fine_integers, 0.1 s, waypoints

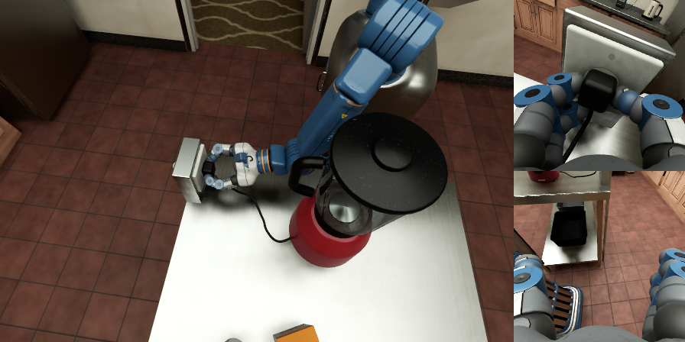R 441 -68 194, 0 89 -45, 100 -2 -4, 115, tips 0 -72 116, 15 70 117, -15 70 117. L 410 613 107, 93 29 -23, 35 -87 34, 22, tips 0 22 113, 17 -23 117, -16 -23 115. Camera 232 902 725, 10 -45 -89, -97 -26 2
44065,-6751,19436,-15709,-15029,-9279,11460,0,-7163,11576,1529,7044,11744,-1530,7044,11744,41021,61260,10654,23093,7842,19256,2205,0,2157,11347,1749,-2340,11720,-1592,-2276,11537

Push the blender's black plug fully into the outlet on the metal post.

44367,-6605,19319,-15721,-15016,-9250,11460,0,-7162,11576,1530,7043,11744,-1530,7043,11744,42641,61435,10747,23069,7892,19267,698,100,273,10226,1540,-218,10620,-1568,-844,10857
